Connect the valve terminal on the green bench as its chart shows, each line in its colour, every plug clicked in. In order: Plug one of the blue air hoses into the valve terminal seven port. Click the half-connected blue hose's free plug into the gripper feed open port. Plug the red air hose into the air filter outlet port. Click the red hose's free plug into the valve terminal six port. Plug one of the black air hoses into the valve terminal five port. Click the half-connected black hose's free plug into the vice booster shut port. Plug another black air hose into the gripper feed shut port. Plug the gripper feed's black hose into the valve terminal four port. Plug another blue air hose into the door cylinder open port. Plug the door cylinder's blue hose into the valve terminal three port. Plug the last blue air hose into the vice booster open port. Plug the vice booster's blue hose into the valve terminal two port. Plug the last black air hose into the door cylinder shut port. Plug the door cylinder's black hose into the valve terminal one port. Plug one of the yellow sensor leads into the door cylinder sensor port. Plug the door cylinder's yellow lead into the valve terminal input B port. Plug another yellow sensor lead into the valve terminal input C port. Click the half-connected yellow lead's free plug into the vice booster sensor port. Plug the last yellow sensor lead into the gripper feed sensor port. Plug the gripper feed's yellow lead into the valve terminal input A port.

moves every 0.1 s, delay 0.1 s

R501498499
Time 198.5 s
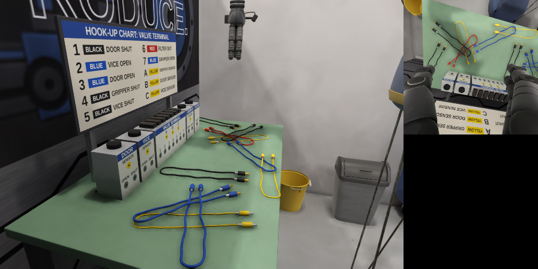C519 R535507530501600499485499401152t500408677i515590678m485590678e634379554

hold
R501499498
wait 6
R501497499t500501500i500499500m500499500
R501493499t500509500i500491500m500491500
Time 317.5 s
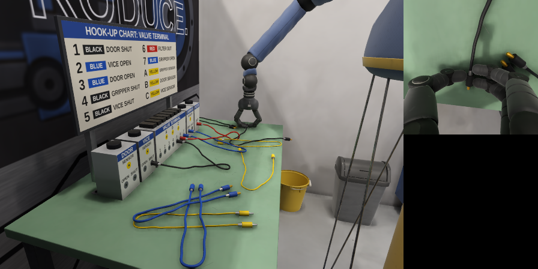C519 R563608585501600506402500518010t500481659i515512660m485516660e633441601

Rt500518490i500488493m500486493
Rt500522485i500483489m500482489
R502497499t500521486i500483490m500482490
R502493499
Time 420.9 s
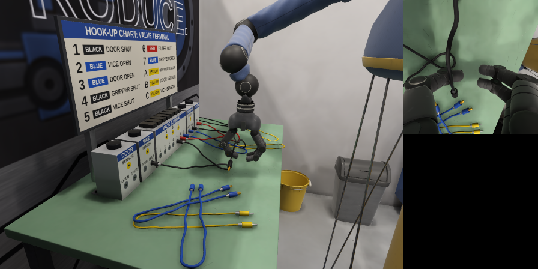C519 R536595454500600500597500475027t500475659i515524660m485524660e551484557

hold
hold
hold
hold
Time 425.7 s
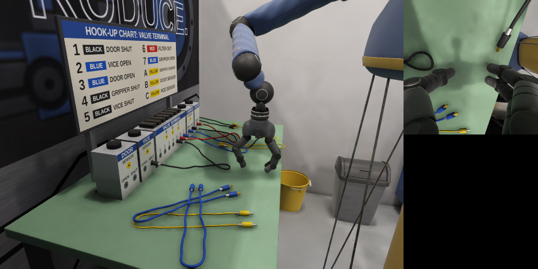C519 R548601451500600500597500475064t500456671i515543672m485543672e546481553

R505490501t500503496i500493490m500493490
R509481504t500511489i500488488m500488488e499483507
R513478507500501500500t500512489i500489490m500489490e497474509
R515480510500502500500i500490496m500490496e503478512
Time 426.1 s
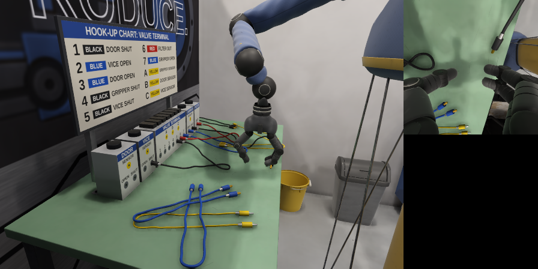C519 R549597452500600500597500475052t500461667i515535664m485535664e546478554

R519484513500502500500e511486516
R521489515500502500500t500502499i500495500m500495500
R522496516500502500500t500502500i500497500m500497500
R523503516501502499500t500505500
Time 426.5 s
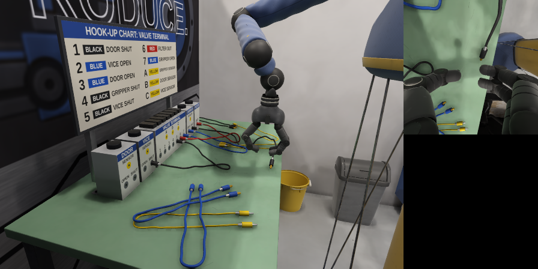C519 R557590458499600499596501471033t500470658i515526660m485526660e549472560

R521509514501502499500t500501499i500497499m500497499
R518513513t500503500i500499500m500499500
R515514511t500503499i500497499m500497499
R512512508t500507498i500494498m500494498
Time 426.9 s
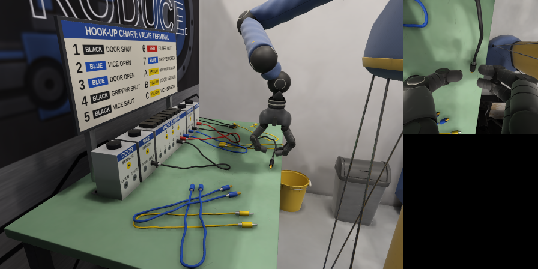C519 R566595464500600500595500469028t500473658i515523660m485523660e556474565

R508507504t500501500i500501500m500501500
hold
hold
hold
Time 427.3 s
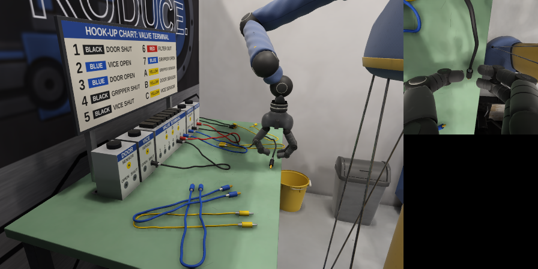C519 R568598466500600500595500469024t500476658i515522659m485522659e560476568

R500503498506498498500e485509483
R500507497513496496500
R499510495516495496500e446514441
R498511495516495497500e444505437
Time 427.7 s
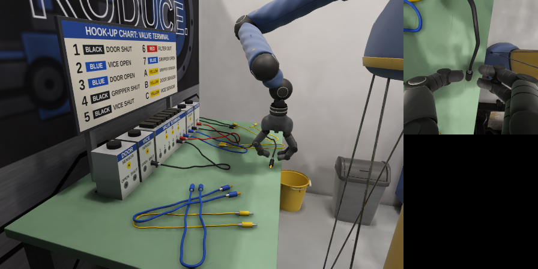C519 R568600466503600508596499472026t500475658i515524660m485524660e552479560

R499512497511497498500e460499453
R500512499506499499500e480498476
R502508501e493498492
hold
